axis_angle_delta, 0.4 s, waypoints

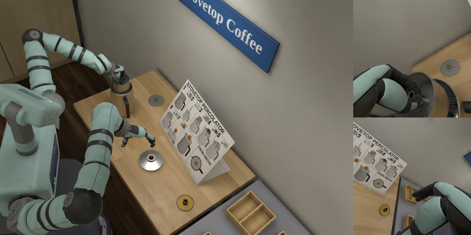R 405 -10 436, 0 0 -100, 100 0 0, 81, tips 13 -10 103, 18 89 104, 3 90 105. L 346 537 216, 5 0 -100, -63 -78 -3, 6, tips 12 -29 105, 18 -47 106, 3 -48 105. Base. Camera 389 -668 1390, 14 62 -77, 99 -13 7

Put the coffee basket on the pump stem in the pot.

right position: 0.0 -0.1 0.0; rotation: -0.08 -1.00 0.02 0.1
left position: 0.0 0.1 -2.1; gripper: 0.0; thumb: 0.3 -1.5 -0.5; index: -0.1 1.1 -0.4; middle: 0.0 0.3 -0.1
base: 0.0 0.0 -0.1
